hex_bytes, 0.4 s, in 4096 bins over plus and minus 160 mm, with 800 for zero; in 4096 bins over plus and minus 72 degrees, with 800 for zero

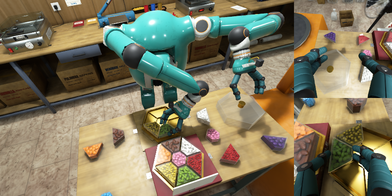R 36 632 401, -62 73 -29, -34 8 94, 52, tips 0 -39 146, 12 30 147, -12 30 146. L 376 484 448, 18 76 -62, -96 0 -27, 79, tips 0 49 145, 12 -48 146, -12 -48 146. Camera 683, -7 72 69, 100 9 0

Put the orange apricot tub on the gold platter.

9AD7E37317EE7EF8045FB8007638008008E28018008D58018008008008008008005DE800800800800800800800800800
